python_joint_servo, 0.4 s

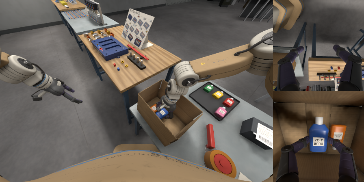R joints 100 17 -123 108 -55 2 144, 334 -159 67, -5 6 -100, 83 56 -1, 40, tips 0 -29 146, 0 28 146. L joints 104 66 -97 122 -74 1 11, 381 332 189, 24 -19 -95, 70 71 3, 80, tips 0 48 146, 0 -48 147. Torso joints 496. Base. Head 0 52. Camera 97 2 598, 61 0 -79, 0 -100 0
right.servo_j([1.750, 0.304, -2.154, 1.879, -0.960, 0.039, 2.507])
right.gripper.move(0.040)
right.move_thumb(0.000, -0.029, 0.146)
right.move_index(0.000, 0.028, 0.146)
left.servo_j([1.807, 1.155, -1.696, 2.122, -1.284, 0.015, 0.192])
left.gripper.move(0.080)
left.move_thumb(0.000, 0.048, 0.146)
left.move_index(0.000, -0.048, 0.147)
torso.move(0.496)
base.move(0.000, 0.000, 0.000)
head.move(-0.001, 0.908)

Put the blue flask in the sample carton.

right.servo_j([1.616, 0.308, -2.143, 1.795, -0.955, -0.053, 2.430])
right.gripper.move(0.025)
right.move_thumb(0.000, -0.017, 0.143)
right.move_index(0.000, 0.011, 0.142)
left.servo_j([1.807, 1.154, -1.696, 2.120, -1.284, 0.016, 0.191])
head.move(-0.004, 0.909)
